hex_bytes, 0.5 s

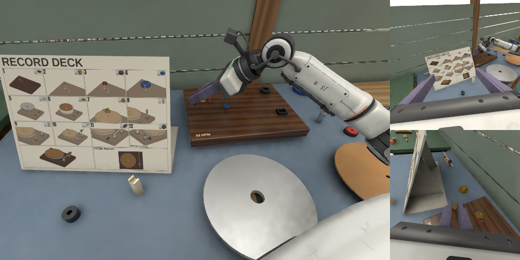R -2 310 470, -69 66 29, 39 0 92, 17. L -365 83 24, 32 35 88, 95 -3 -33, 128. Base. Head -26 44. Camera 431, 0 69 72, 100 0 0

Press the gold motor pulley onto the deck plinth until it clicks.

7CBC008AA800800800FFF800800800800800800000800800800800800
